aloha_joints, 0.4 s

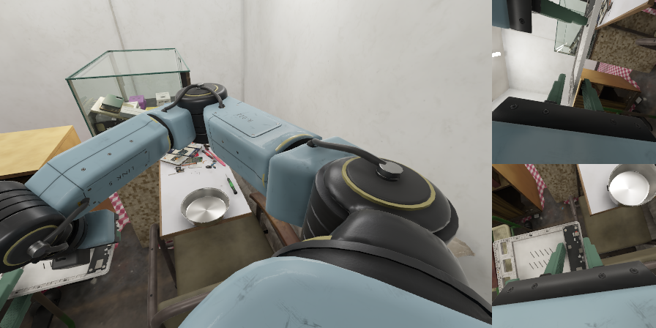R joints 91 35 -95 123 -116 109 133, 417 -187 886, 37 -40 -84, -74 -67 0, 35. L joints 7 -3 -26 108 -138 33 53, 474 -74 872, 67 -74 0, 0 1 -100, 33. Torso joints 186. Camera 60 -79 1236, 36 -74 -57, -90 -44 0
[0.119, -0.060, -0.461, 1.892, -2.414, 0.584, 0.925, 0.30, 1.580, 0.608, -1.661, 2.144, -2.024, 1.903, 2.318, 0.32, 0.186]

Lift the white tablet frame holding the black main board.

[0.201, -0.131, -0.473, 1.748, -2.421, 0.547, 0.901, 0.30, 1.580, 0.608, -1.660, 2.145, -2.025, 1.903, 2.318, 0.00, 0.186]
